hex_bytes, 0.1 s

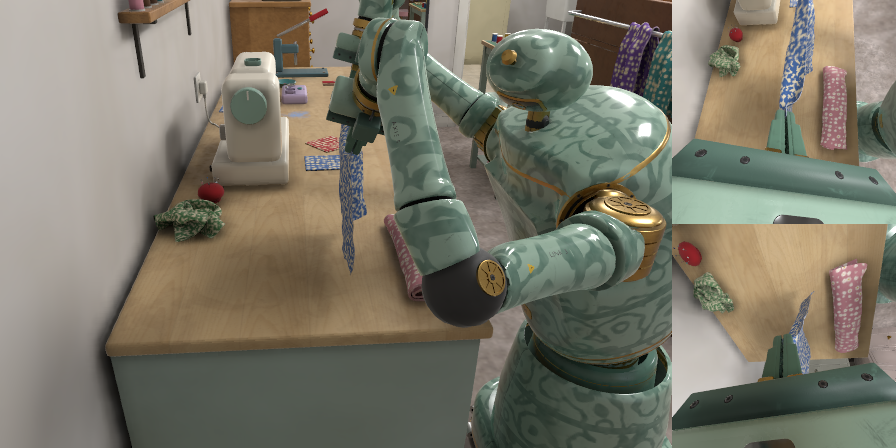R 29 275 1045, -26 96 -15, 97 26 -1, 2. L 28 278 814, -20 76 61, 96 26 -1, 2. Base. Camera 686, 0 46 89, 100 0 0

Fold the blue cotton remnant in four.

800800800800800800FFF800800800800800800FFF800800800
